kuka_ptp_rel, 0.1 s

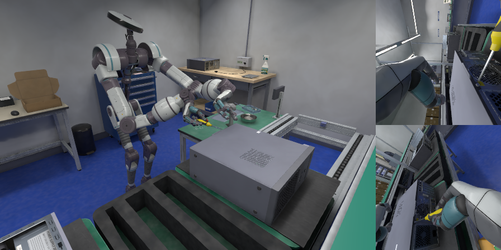R joints 51 3 -40 101 -38 -98 163, 805 -31 1013, 97 5 -24, -7 -89 -45, 7, tips 23 38 153, 25 75 155, 9 56 79. L joints 79 13 -37 64 -96 40 81, 1013 -58 1109, 83 -30 -48, 15 93 -32, 24, tips 21 -27 153, 22 -89 155, 9 -54 93. Torso joints 495. Base. Camera 1519 -888 1496, -63 66 -41, 72 69 -1

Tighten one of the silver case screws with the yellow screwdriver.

R: PTP_REL {A1 2.25, A2 2.03, A3 -5.32, A4 -2.54, A5 -4.89, A6 -1.56, A7 -5.54}
R: GRIP(0.0)
L: PTP_REL {A1 0.11, A2 -0.04, A3 -0.02, A4 -0.05, A5 -0.05, A6 0.01, A7 0.04}
L: GRIP(23.7)
